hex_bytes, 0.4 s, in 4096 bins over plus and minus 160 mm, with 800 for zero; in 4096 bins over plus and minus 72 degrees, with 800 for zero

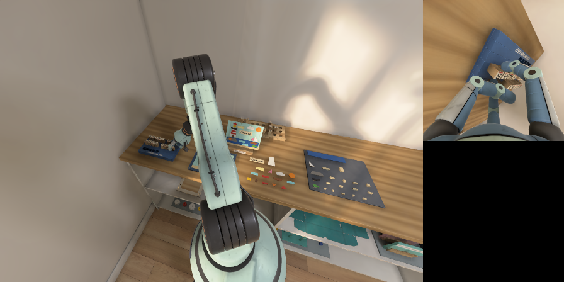R -217 679 606, -57 82 0, -80 -55 23, 35, tips 0 29 102, 22 12 147, -21 12 147. Base. Head -73 46. Camera 728, 0 72 70, 100 0 0

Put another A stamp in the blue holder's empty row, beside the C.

80A82D7BE800800800BF9800800800800800800800800800800800800800800
